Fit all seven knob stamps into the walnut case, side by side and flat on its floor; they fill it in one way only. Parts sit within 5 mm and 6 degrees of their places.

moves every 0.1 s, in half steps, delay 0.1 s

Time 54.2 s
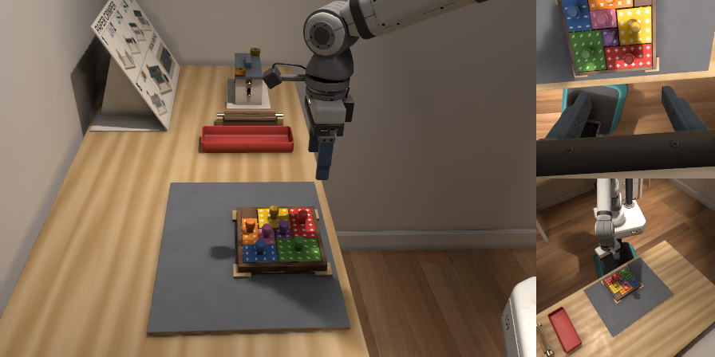C534 R527623439500600499493501600080e600525396

hold
hold
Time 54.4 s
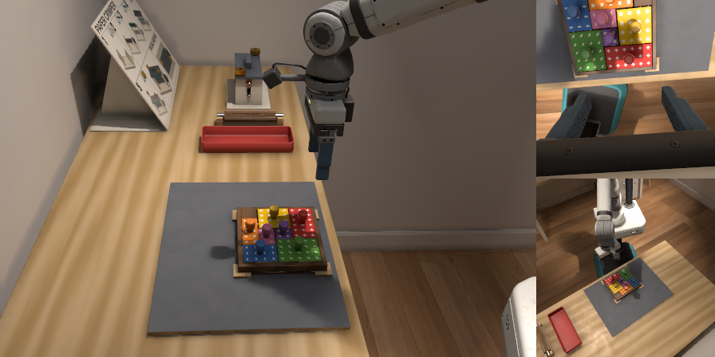C534 R527623439500600499493501600080e600525396

done
